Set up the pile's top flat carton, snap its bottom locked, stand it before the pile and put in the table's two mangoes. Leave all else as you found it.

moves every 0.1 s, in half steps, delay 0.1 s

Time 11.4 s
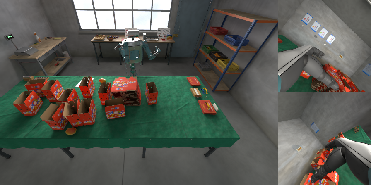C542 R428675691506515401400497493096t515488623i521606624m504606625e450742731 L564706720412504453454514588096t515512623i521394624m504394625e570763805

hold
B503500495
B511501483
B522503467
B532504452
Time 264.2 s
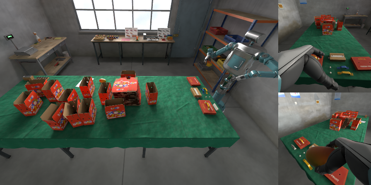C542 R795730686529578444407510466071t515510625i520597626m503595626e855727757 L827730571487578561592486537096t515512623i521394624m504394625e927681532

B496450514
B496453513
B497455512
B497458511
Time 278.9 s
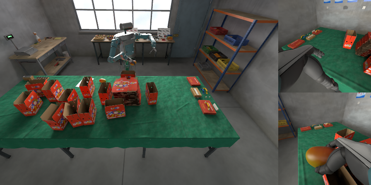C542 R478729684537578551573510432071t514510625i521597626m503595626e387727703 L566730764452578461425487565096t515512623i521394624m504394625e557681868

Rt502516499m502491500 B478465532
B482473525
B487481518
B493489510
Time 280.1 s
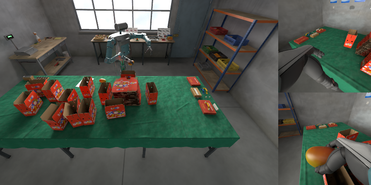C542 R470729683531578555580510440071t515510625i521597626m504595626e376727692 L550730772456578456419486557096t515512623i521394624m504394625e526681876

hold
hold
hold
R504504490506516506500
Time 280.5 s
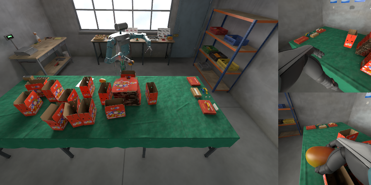C542 R470729683531578555580510440071t515510625i521597626m504595626e376727692 L550730772456578456419486557096t515512623i521394624m504394625e526681876

R507512481511532512500
R509514478512538515500
R509514478512538515500
R508514476512538515500
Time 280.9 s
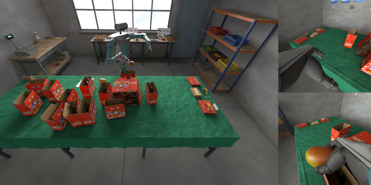C542 R472732680536577553564521426071t515510625i521597626m504595626e378728693 L550730772456578456419486557096t515512623i521394624m504394625e526681876

R508514476514538516500
R508514479514538516500
R507514481512538515500
R506514483511536516500t503516499m501491500
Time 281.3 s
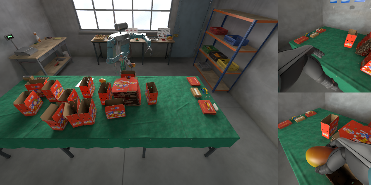C542 R474735675542576550538535414071t515511625i521597626m504596626e384728693 L550730772456578456419486557096t515512623i521394624m504394625e526681876

R503512483511538516500
R503512488514538516500
R502512489514538516500
R500512493512536515500t500515498i499492501
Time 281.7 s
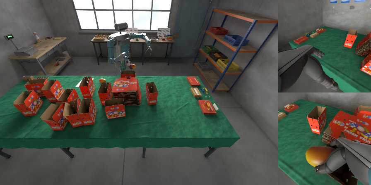C542 R475739671546576545509546412070t517511625i521597626m504596626e390729693 L550730772456578456419486557096t515512623i521394624m504394625e526681876

R499510494512536515500
R497510498512538515500
R496510500512538515500e519488488
R494510501514538516500e509480475
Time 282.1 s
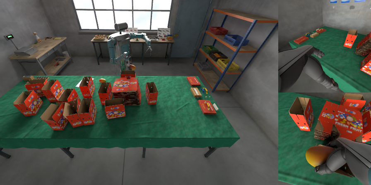C542 R475741670550578538479554418070t517511625i521597626m504596626e397729694 L550730772456578456419486557096t515512623i521394624m504394625e526681876

R494508499514538516500e508476472
R494510501514536516500e509476475
R493510503511536516500e502466463
R493508503511538516500e499458457
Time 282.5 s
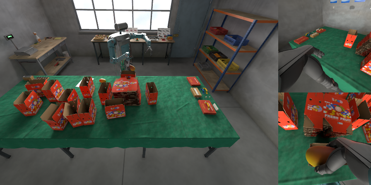C542 R474744670550580533452557433070t517511625i521597626m504596626e399725689 L550730772456578456419486557096t515512623i521394624m504394625e526681876

R491508499512536515500t499515499e498458461
R494504499509524508500e500474477
hold
hold
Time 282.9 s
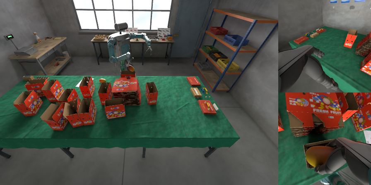C542 R473746670550582527435556449070t516511625i521597626m504596626e399717682 L550730772456578456419486557096t515512623i521394624m504394625e526681876

hold
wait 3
R501498503
hold
hold
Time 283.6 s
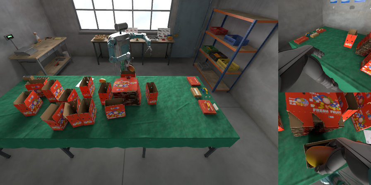C542 R473746670550582528435556449071t516511625i521597626m504596626e399717682 L550730772456578456419486557096t515512623i521394624m504394625e526681876

R500498500
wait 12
Rt499515498i500492501
hold
hold
hold
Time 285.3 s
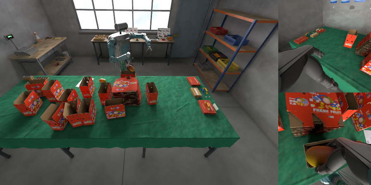C542 R473746670550582528435556449070t515511625i521597626m504596626e399717682 L550730772456578456419486557096t515512623i521394624m504394625e526681876

hold
hold
hold
hold
hold
hold
hold
hold
hold
hold
hold
hold
hold
hold
hold
Rt501515499
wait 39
Rt502515498i498492501
hold
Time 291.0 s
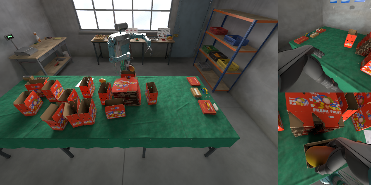C542 R473746670550582528435556449070t515511625i522597626m504596626e399717682 L550730772456578456419486557096t515512623i521394624m504394625e526681876

hold
hold
Rt499515499
hold
hold
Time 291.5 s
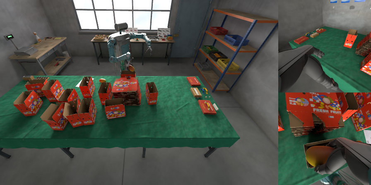C542 R473746670550582528435556449070t517511625i521597626m504596626e399717682 L550730772456578456419486557096t515512623i521394624m504394625e526681876

R499524502e488494493
R499548502502500501500e479488489
R497560501e478490491
R497562501503500499500e484502499
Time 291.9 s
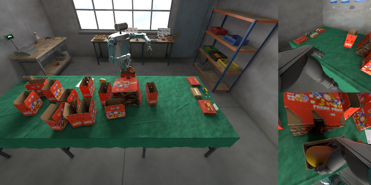C542 R473752671549582528435557449070t516511625i521597626m504596626e397716681 L550730772456578456419486557096t515512623i521394624m504394625e526681876

R497572501
R499578502
R500582500500500500500
R500586500
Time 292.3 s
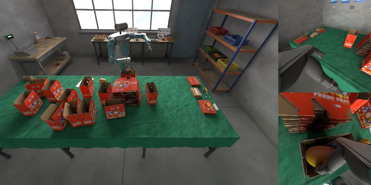C542 R473768671549582530435557450071t516511625i521597626m504596626e394719683 L550730772456578456419486557096t515512623i521394624m504394625e526681876

R498586499
R499586502
R499586502t499515498i500492501
R500586500
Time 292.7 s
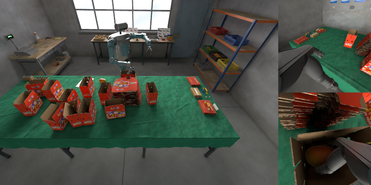C542 R473787671549582530435557450071t516511625i521597626m504596626e395724687 L550730772456578456419486557096t515512623i521394624m504394625e526681876

R498584499
R498576499
R499558502
R500542500
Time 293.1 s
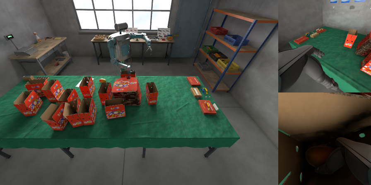C542 R473805671549582530435558450070t515511624i521597626m504596626e399728693 L550730772456578456419486557096t515512623i521394624m504394625e526681876

R500534500
R500530500
R500518500
hold
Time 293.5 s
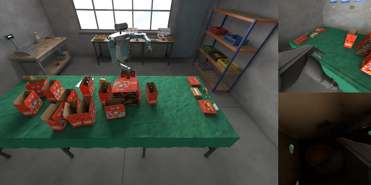C542 R473812671550582530435557450070t515511624i521597626m504596626e403729696 L550730772456578456419486557096t515512623i521394624m504394625e526681876

hold
hold
hold
hold
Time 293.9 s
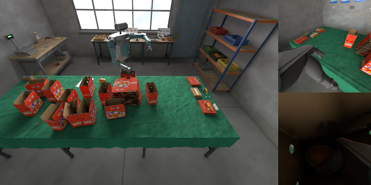C542 R473812671550582529435557450070t515511624i521597626m504595626e404729696 L550730772456578456419486557096t515512623i521394624m504394625e526681876

hold
hold
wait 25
Rt501515499m501491499
hold
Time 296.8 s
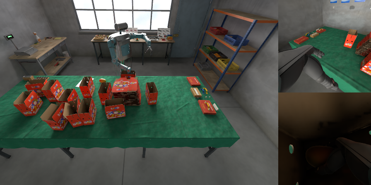C542 R473812671550582529435557450070t515511624i521597626m504595626e403729696 L550730773456578456419486557096t515512623i521394624m504394625e526681876

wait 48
R500502500t500510500i499496501m500495500
Rt500502500i500499500m500499500
Rt500499500i500501500m500501500
Rt500499500i500502500m500502500
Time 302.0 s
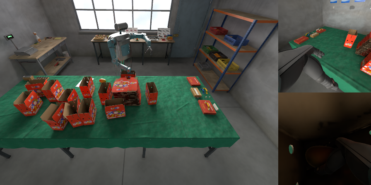C542 R473812671550582529435557450072t516509625i521597626m504595625e404729696 L550730773456578456419486557096t515512623i521394624m504394625e526681876

Rt500499500i500502500m500502500
Rt500498500i500501500m500502500
Rt500490500i500505499m501507500
Rt500482499m501511500
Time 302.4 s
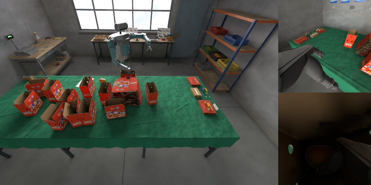C542 R472813671550582529435557450077t516507625i522600625m504598625e404729696 L550730772456578456419486557096t515512623i521394624m504394625e526681876

Ri499505499m500508500
Ri499503499m500502500
Rt500497499i499501499
Rm500498500
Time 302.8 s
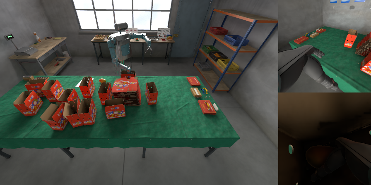C542 R473812671550582529435557450096t516490624i521607624m504608625e404729696 L550730772456578456419486557096t515512623i521394624m504394625e526681876

Ri500499500
Ri500499501m499497500e502504508
Re502508515
R499498502
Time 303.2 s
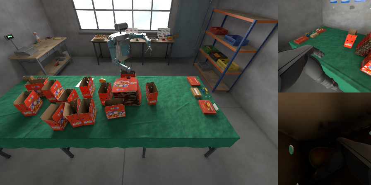C542 R473812671550582529435557450096t516489623i521607623m504607625e404730697 L550730772456578456419486557096t515512623i521394624m504394625e526681876

R489486503m500497500e482510505
R478470501
R472462499i501499500m500496500
R474456500
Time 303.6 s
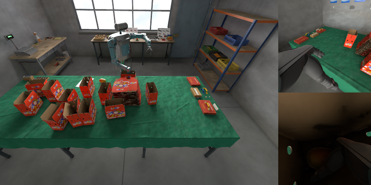C542 R470810671550582529435557450096t516489623i521606624m504606625e400731698 L550730772456578456419486557096t515512623i521394624m504394625e526681876

R478446501m500497501
R483432501
R488420500m500500501
R491412499m500502500
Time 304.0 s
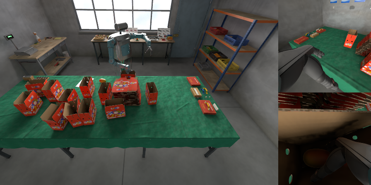C542 R466798671550582529435557450096t516489623i522605624m504603626e391730695 L550730773456578456419486557096t515512623i521394624m504394625e526681876

R494404499e484478473
R497398501e490476470
R500392500e497476470
R500392500e505476473
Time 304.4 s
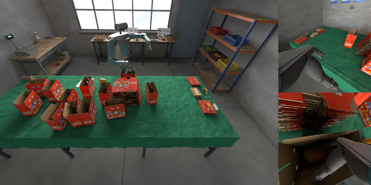C542 R464778671550582529435557450096t516489623i522605624m504605626e387726690 L550730773456578456419486557096t515512623i521394624m504394625e526681876

R498392499e506468468
R490398496e501466468
R461420487497496501500
R432446476496494500500
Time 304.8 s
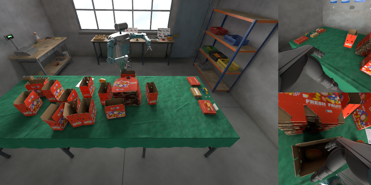C542 R463755671550582529435557450096t516489623i522605624m504605626e388720684 L550730773456578456419486557096t515512623i521394624m504394625e526681876

R410472470494492499500
R400488468494490499500
R395500472491490499500
R396506477488488500500
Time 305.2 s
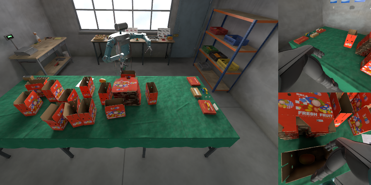C542 R446747665549583528438555444096t516489623i522605624m504605626e370713681 L550730772456578456419486557096t515512623i521394624m504394625e526681876

R404514487488488500500
R414518494488488500500e405454535
R414522498487486499500e419496565
R405528497487484499500e422524595
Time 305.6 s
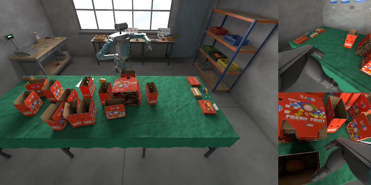C542 R426750662547584525444551434096t516489623i522605624m504605626e347702686 L550730772456578456419486557096t515512623i521394624m504394625e526681876

R397532499484484499500e424522610
R394534500484486499500
R396536503484486499500
R400538508484484499500e453504620
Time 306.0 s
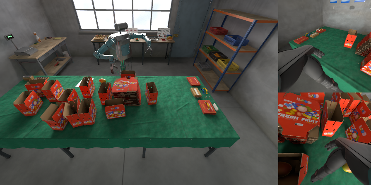C542 R405756661546586521454544423096t516489623i522605624m504605626e331706707 L550730773456578456419487557096t515512623i521394624m504394625e526681876

R404540513484484499500e476522629
R407542517483484501500e499536634
R412546520484486499500e516538628
R414548524484484499500e527532616
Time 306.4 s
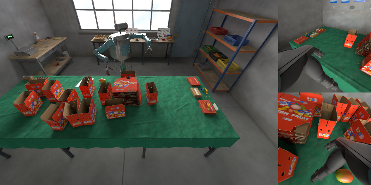C542 R385764663545588516464534413096t516489623i522605624m504605626e325709734 L550730772456578456419486557096t515512623i521394624m504394625e526681876

R418550526484484499500e533528601
R421552528484484499500e532520584
R421552528485484498500e518504561
R420552530485484498500e504488543
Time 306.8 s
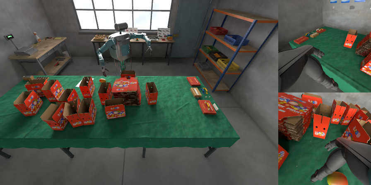C542 R367775668545589511474524407096t516489623i522605624m504605626e331715756 L550730773456578456419486557096t515512623i521394624m504394625e526681876

R420550530484484499500e493478526
R420550530484484499500e490480512
R418552529486484500500e498494503
R419552527486484500500e513518499
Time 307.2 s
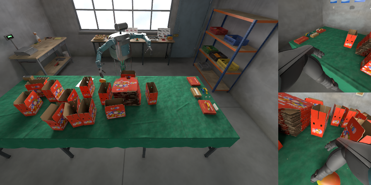C542 R350785674545589506485514402096t516489623i522605624m504605626e331711762 L550730773456578456419487557096t515512623i521394624m504394625e526681876

R419552527484484499500
R420552530484484499500
R438538523488488500500e514526474
R470520510493494500500e502508482
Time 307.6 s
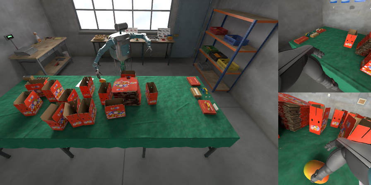C542 R333796680546589501496503400096t516489623i522605624m504605626e335718760 L550730773456578456419486557096t515512623i521394624m504394625e526681876

Re499500494
hold
hold
hold
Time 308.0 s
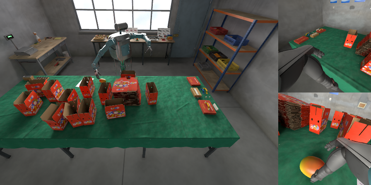C542 R329799681546589499499499400096t516489623i522605624m504605626e335719757 L550730773456578456419486557096t515512623i521394624m504394625e526681876

R499500502
hold
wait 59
R509528501501496498500
R518556502501492498500
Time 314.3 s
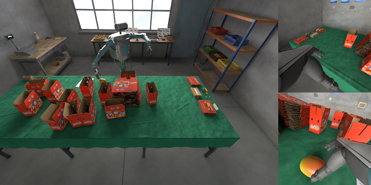C542 R329799682546589499499500400096t516489623i522605624m504605626e335719758 L550730772456578456419486557096t515512623i521394624m504394625e526681876

R522566499501492498500
R521558501500494500500
R520550503
R518544502500498500500
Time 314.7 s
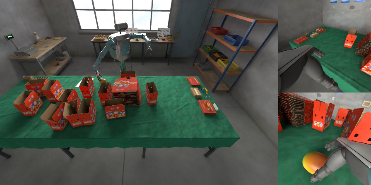C542 R333811682547588502504500400096t516489623i522605624m504605626e340726750 L550730772456578456419486557096t515512623i521394624m504394625e526681876

R519542500
R517538499
R511524502
hold
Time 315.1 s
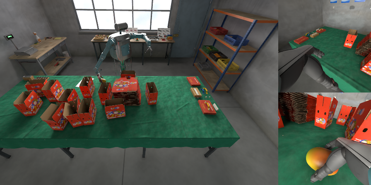C542 R337820682547588502505500400096t516489623i522605624m504605626e344730743 L550730772456578456419486557096t515512623i521394624m504394625e526681876

hold
hold
R500500500
Rt499506501i500496501m500499499
Rt499509501i500490501m500496499
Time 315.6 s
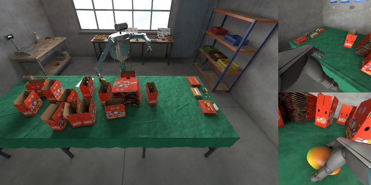C542 R337821682547588502505500400096t516489623i522605624m504605626e345730743 L550730772456578456419486557096t515512623i521394624m504394625e526681876

Rt500508501m500495500
Rt500506500i500493500m500494500
Rt500505500i500499500m500494500
Rt500505500m500494500
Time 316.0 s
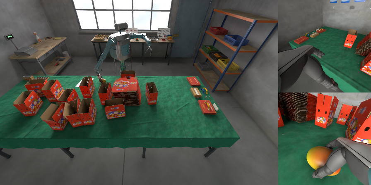C542 R337821682547588502505500400084t515498624i522595625m504600625e345730743 L550730772456578456419486557096t515512623i521394624m504394625e526681876

Rt500501500m500494500
Rm500494500
Rm500495500
Rm500495500
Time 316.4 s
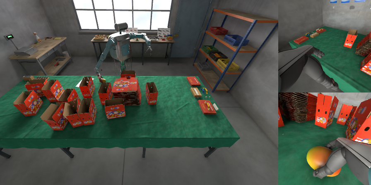C542 R337821683547588502505500400079t515500624i522595625m504592625e345730743 L550730773456578456419486557096t515512623i521394624m504394625e526681876

Rt500505501i500497501m500499501
Rt500513501i499492501m500498500
Rt500520500i499488501m500496500
Rt500520499i499488500m500493499
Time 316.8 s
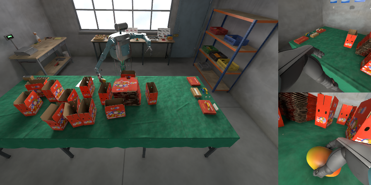C542 R337821683547588502505500400074t515502625i521592626m504591625e345730743 L550730773456578456419486557096t515512623i521394624m504394625e526681876

hold
Ri500488500m500492499
R500498500
R498482499t501517500
R499458497500502500500
R511436490503506502500
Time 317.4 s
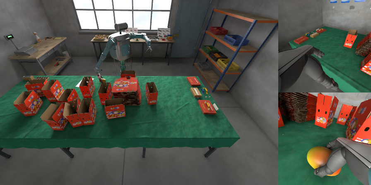C542 R337820682547588502505500400069t514505624i521590626m504589625e344730744 L550730772456578456419486557096t515512623i521394624m504394625e526681876

R525424483508512503500
R536422476511518505500e452442550
R542428470513520506500e437426525
R548432469511520505500e446436507
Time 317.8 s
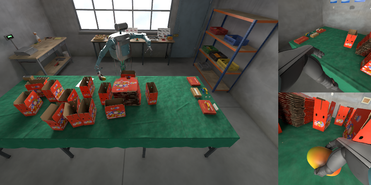C542 R341806679544590504497506400069t515505625i521590626m504589625e337721757 L550730773456578456419486557096t515512623i521394624m504394625e526681876

R552432469511522502500e478470510
R551430468512522503500e501498513
R552426469515524507500e513514506
R561422467516526508500e520526494
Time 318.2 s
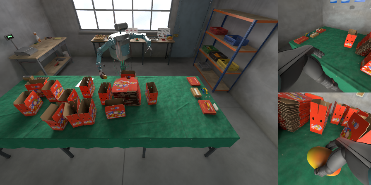C542 R351792673541591506482515403069t515505625i521590626m504589625e331713759 L550730772456578456419486557096t515512623i521394624m504394625e526681876

R568420467516528508500e523534479
R574418468515528510500e521538459
R576420472515528510500e518536441
R580424477515526507500
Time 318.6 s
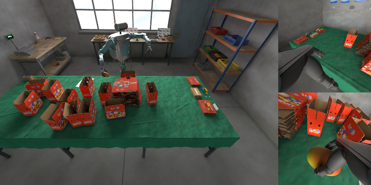C542 R365776667537593509462524410069t515505625i521590626m504589625e335720755 L550730772456578456419486557096t515512623i521394624m504394625e526681876

R583428481516524505500
R584430482517524506500
R585434485516522508500
R587440489515520507500e540508376
